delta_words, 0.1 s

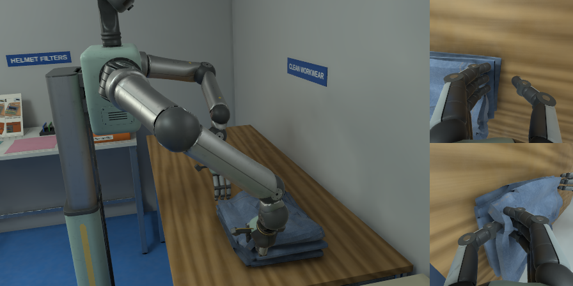R 99 676 1039, -12 76 63, -13 -65 75, 8, tips 0 -6 142, 23 12 145, 0 20 147, -23 16 146. L -8 679 1397, 2 99 -14, -18 14 97, 41, tips 0 28 145, 23 -27 147, 0 -30 146, -23 -27 146. Base. Camera 1558, -1 32 95, 100 5 0

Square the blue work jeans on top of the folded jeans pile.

R near 1 tipaway 0 close 8t500512493i500493497m500484495r500488496 L left 2 down 1 away 9 tipaway 0 close 1t500501500i500499500m500502500r500500500 B500500500
